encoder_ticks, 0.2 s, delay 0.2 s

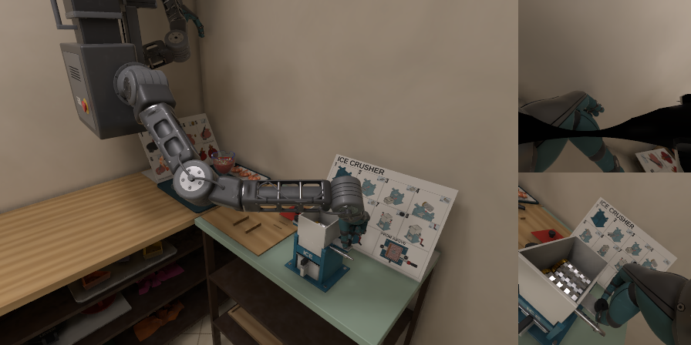R joints -7 50 40 63 74 -75 -62, 370 -738 1019, 0 0 -100, 97 22 0, 11, tips 13 29 125, 16 65 125, 7 44 70, -10 41 62. L joints 103 -20 53 87 -64 -115 -54, 532 393 1544, 0 0 -100, -100 0 0, 96, tips 15 12 123, 21 -106 124, 4 -106 125, -13 -107 122. Torso joints 617. Base. Camera -262 -1113 1551, 57 70 -42, 77 -63 0
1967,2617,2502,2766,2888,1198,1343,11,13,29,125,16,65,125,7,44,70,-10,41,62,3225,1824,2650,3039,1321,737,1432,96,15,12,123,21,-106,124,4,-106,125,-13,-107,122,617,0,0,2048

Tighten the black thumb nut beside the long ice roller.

1966,2616,2502,2768,2888,1198,1345,15,6,27,125,24,68,125,7,44,70,-10,41,61,3225,1824,2650,3039,1321,737,1432,96,15,12,123,21,-106,124,4,-106,125,-13,-107,122,617,0,0,2048
